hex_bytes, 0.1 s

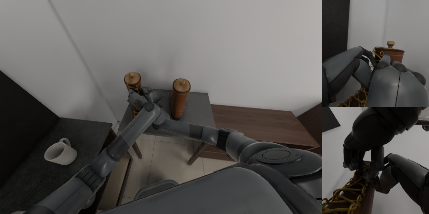R -121 432 501, -71 -6 70, 14 -99 6, 0, tips 18 39 108, 24 50 109, 6 45 65, -13 42 58. L -151 444 477, -27 49 83, 83 55 -5, 1, tips 17 -34 108, 25 -59 109, 6 -44 75, -13 -40 67. Base. Camera 629, 0 76 65, 100 0 0

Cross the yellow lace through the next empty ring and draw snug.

7F88027F0800800800FFF8008008008008008008008008008008008007F08037C8800800800FA97FF80C8018077F27FF800800800800800800800800800
